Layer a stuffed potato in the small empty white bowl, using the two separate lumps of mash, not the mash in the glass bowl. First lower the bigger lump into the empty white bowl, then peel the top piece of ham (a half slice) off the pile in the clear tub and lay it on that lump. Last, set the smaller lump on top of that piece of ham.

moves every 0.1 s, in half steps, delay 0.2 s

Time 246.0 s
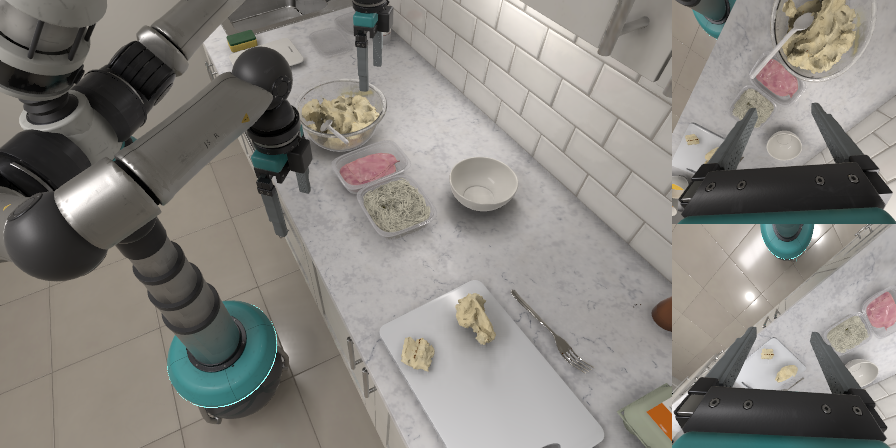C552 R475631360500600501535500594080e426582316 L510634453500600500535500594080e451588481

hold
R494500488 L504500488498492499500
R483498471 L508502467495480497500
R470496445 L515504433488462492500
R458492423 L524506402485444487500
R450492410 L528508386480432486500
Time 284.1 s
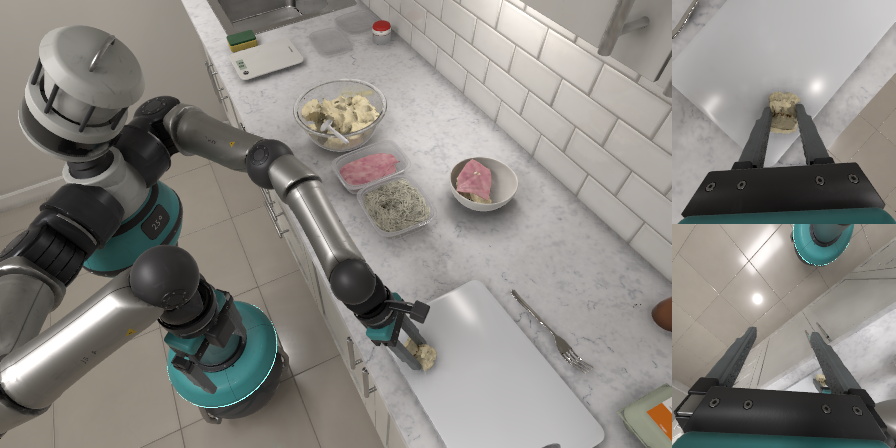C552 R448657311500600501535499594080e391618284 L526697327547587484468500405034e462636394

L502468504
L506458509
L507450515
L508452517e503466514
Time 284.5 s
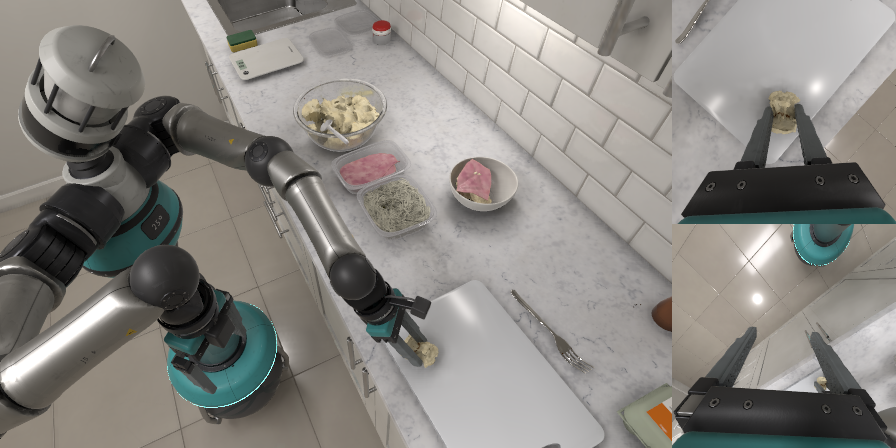C552 R448657311500600501535499594080e391618284 L526693328547587484468500405031e462634394

L506468512
L502488504
hold
hold
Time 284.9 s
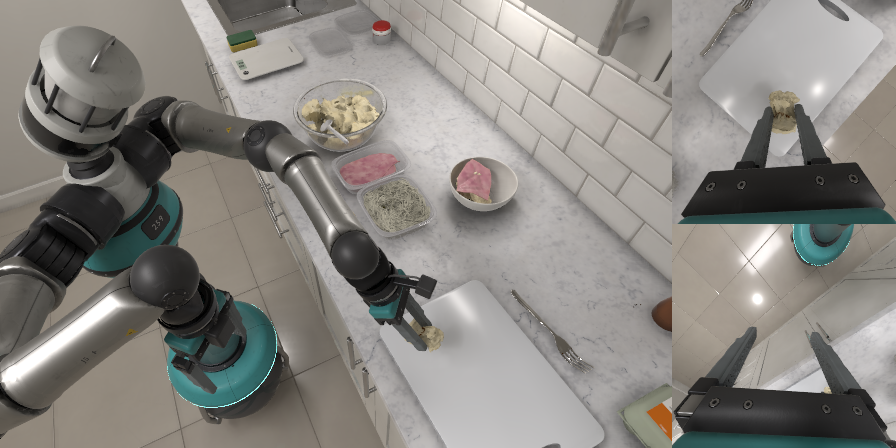C552 R448657311500600501535499594080e391618284 L528684331547587484468500405031e463628397

L509498516500498500500
L517496536500496500500
L530492566501492498500
L539490588501488498500
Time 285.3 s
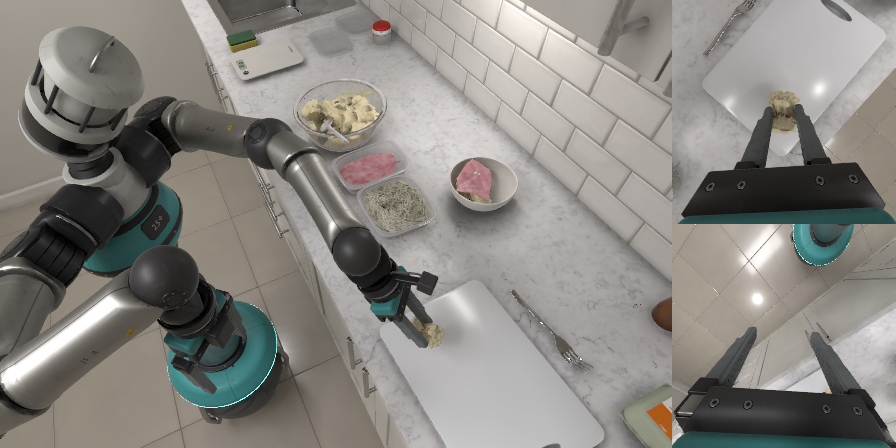C552 R448657311500600501535499594080e391618284 L530683334547587485469500405031e464627400

L546490599500486500500
L548488603498486499500e520480577
L547488608499486497500e516478572
L546488609501486498500
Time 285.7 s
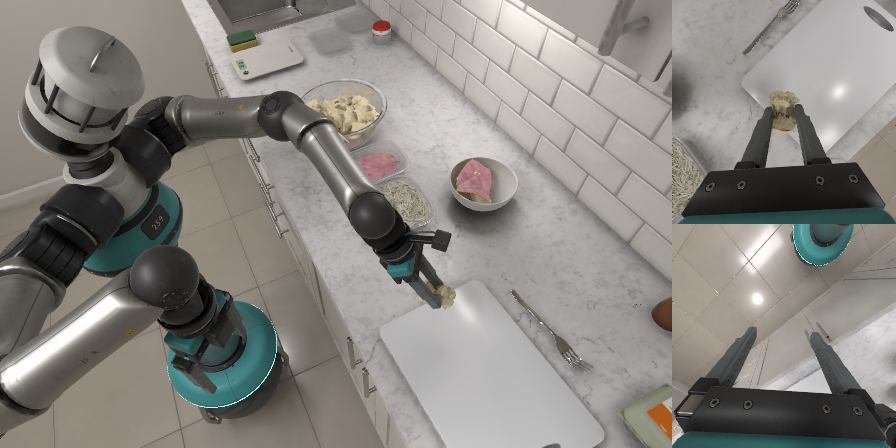C552 R448657311500600501535499594080e391618284 L537681352549586489477500403031e468624412

L547488608501486498500
L548488606499486497500
L548488606499486497500
L548488606501486498500e499498548
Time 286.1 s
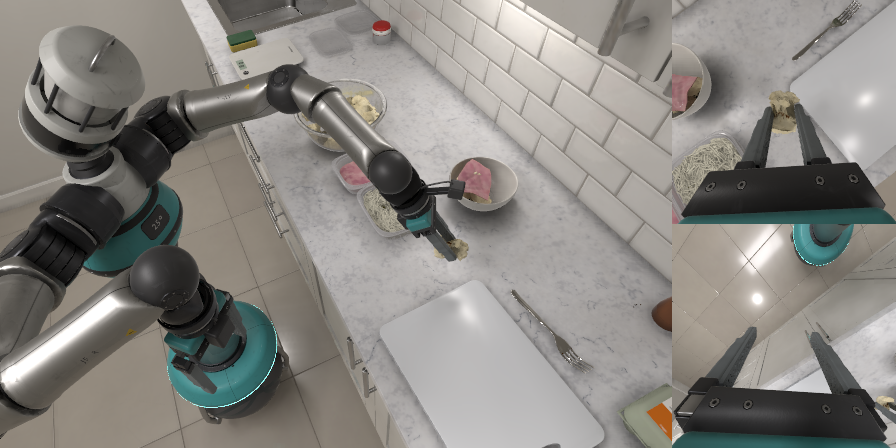C552 R448657311500600501535499594080e391618284 L547679376552585494488500401031e471621428

L550488607501486498500e498498542
L548486606499486497500e498504542
L548486606498486496500e498508538
L546490602499488497500
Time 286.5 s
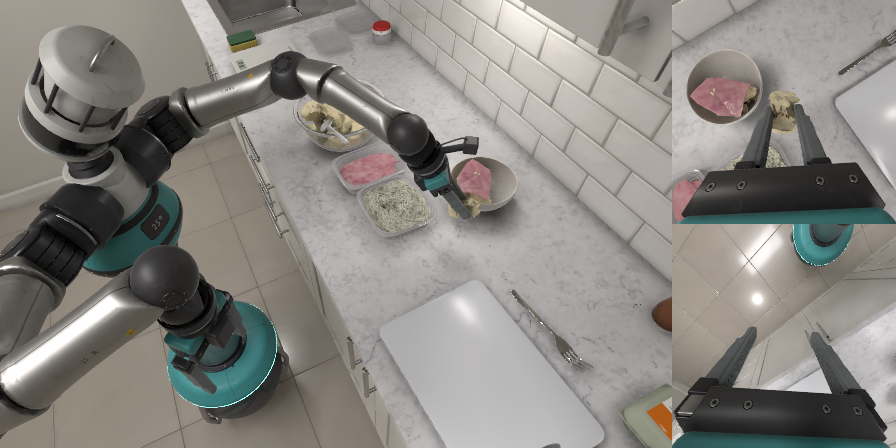C552 R448656311500600501535499594080e391618284 L557676399554584499498500400031e471621439

L541506592499490497500
L534526577499492497500
L524538550
L512540525
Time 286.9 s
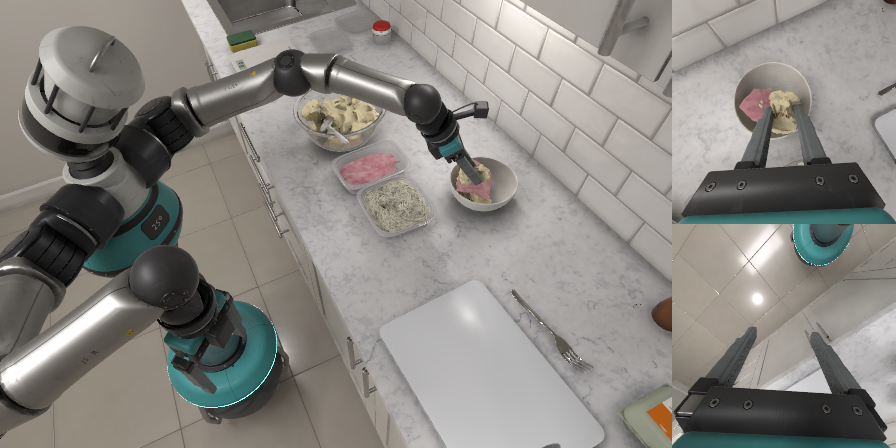C552 R448657311500600501535499594080e391618284 L565676420555583503506499400031e471624446

L503532507
L500524500
L500514500
L500506500
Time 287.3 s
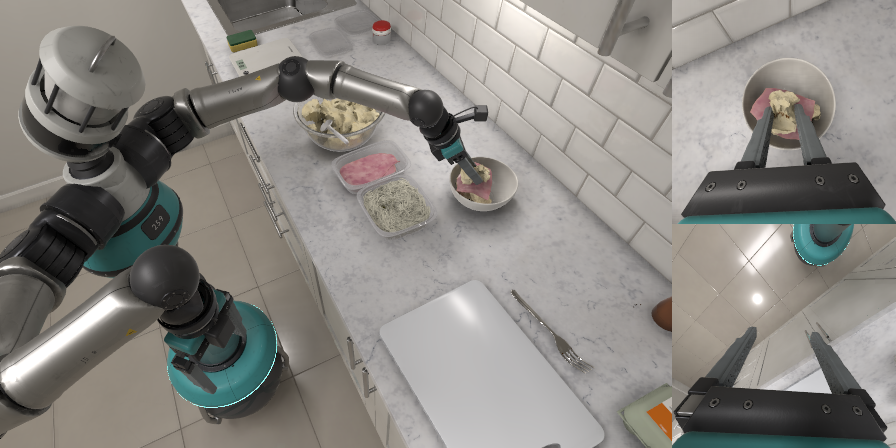C552 R448657311500600501535499594080e391618284 L567684425556583504507499400031e472630448

hold
hold
hold
L500500500500500500529
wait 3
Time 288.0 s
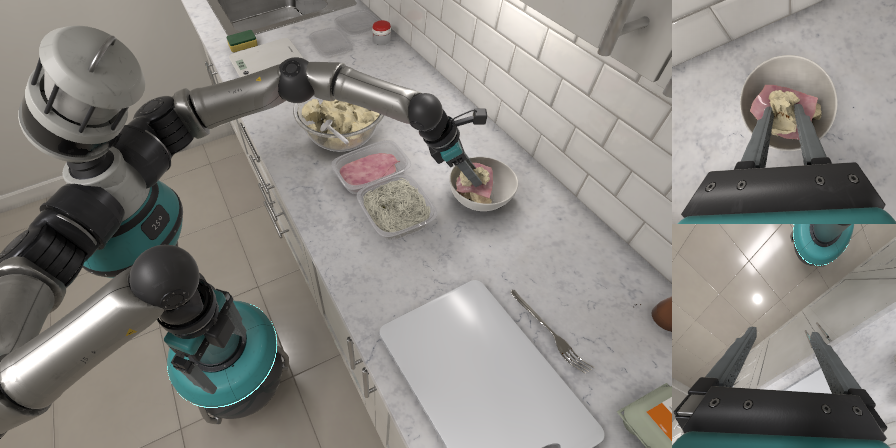C552 R448657311500600501535499594080e391618284 L567685425556583504507500400031e472630448

hold
hold
L500496500
L498480499
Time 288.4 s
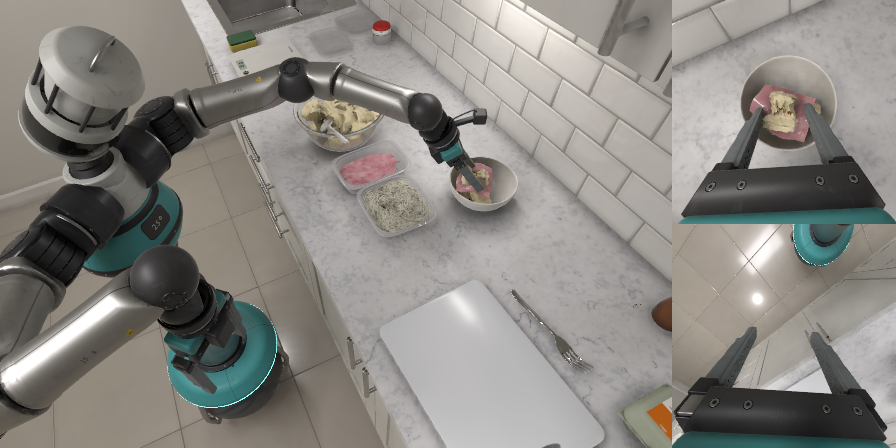C552 R448657311500600501535499594080e391618284 L567685425556583504507500400060e472630448

L496462499
L485446497e490464510
L470438491
L440444481
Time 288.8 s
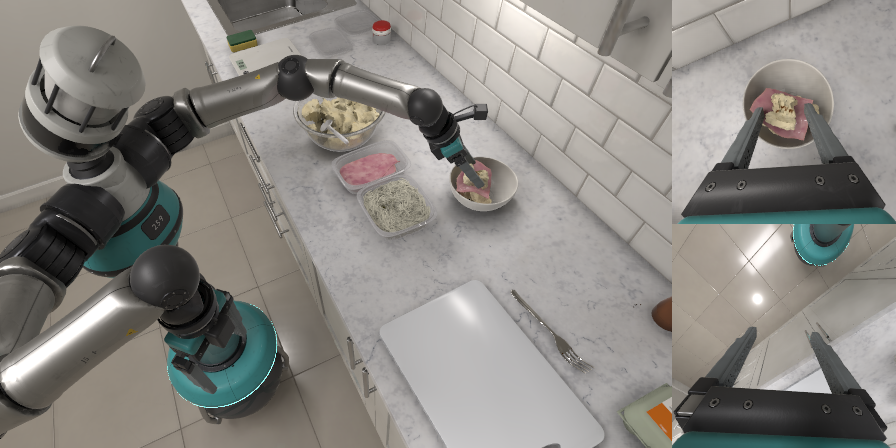C552 R448657311500600501535499594080e391618284 L567679425556583504507500400060e470626449

L416456471
L408462468502500501500
L411464468
L430472474e478470521
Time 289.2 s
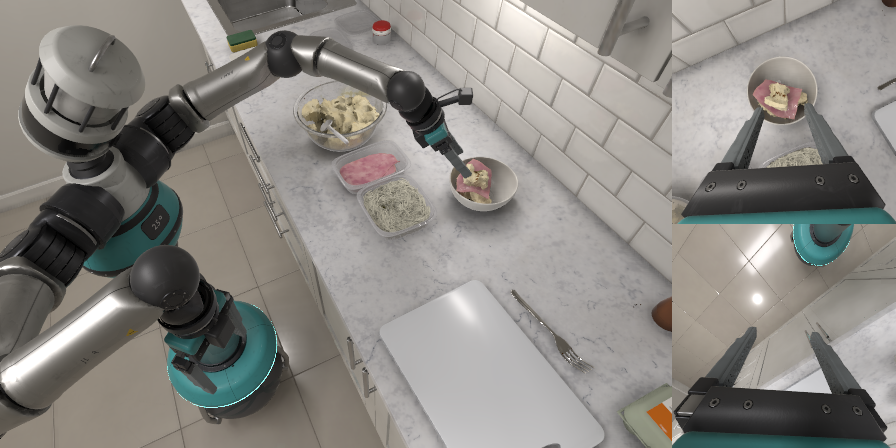C552 R448657311500600501535499594080e391618284 L555669421556583503507499400060e466618457

L452482482
L477492491
L492498497
hold
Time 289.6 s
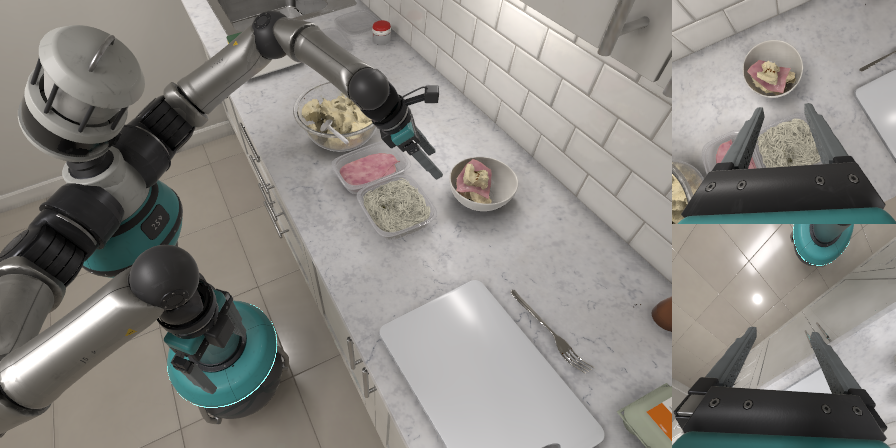C552 R448656311500600501535499594080e391618284 L540663415556583504507500400060e461612462

hold
hold
hold
hold
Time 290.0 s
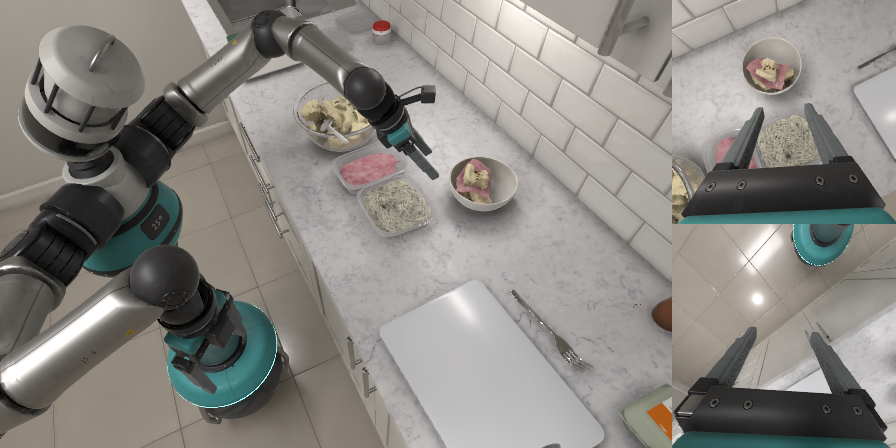C552 R448657311500600501535499594080e391618284 L539662415556583504507500400060e461612462

hold
hold
hold
hold
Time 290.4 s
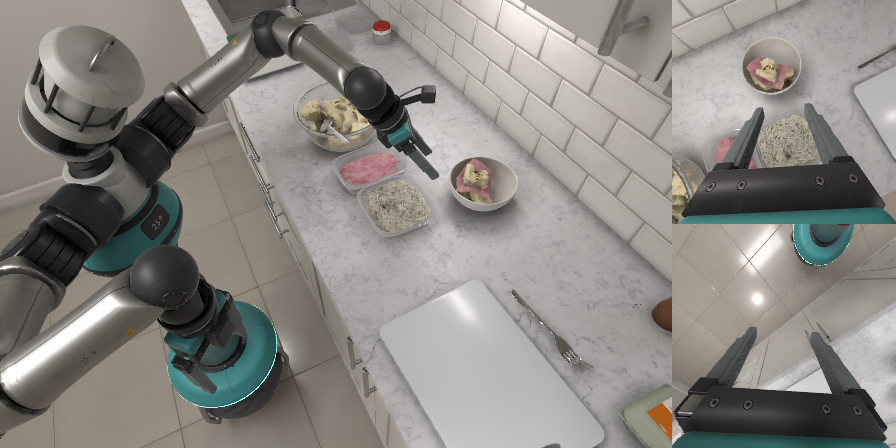C552 R448657311500600501535499594080e391618284 L540662415556583504507500400060e461612462

done
